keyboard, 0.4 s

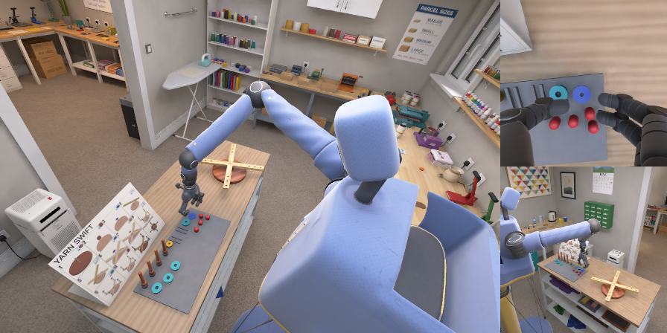R -190 1023 792, 0 100 0, 45 0 89, 42, tips 0 -33 159, 15 31 160, -15 31 160. Base. Camera 1093, 8 65 76, 99 -13 0

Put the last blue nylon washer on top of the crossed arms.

> f1 s1 q16
